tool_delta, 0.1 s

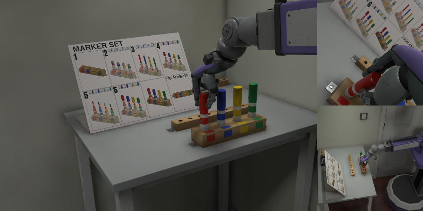R 111 304 876, 0 100 1, -56 0 83, 20, tips 15 29 121, 24 63 123, 7 64 122, -8 29 65, -17 31 57. Base. Camera 425, -2 33 94, 100 5 0

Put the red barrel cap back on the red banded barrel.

R500500501500500500502t500499499i500502500m500502500r499500500l501500501 B500500500
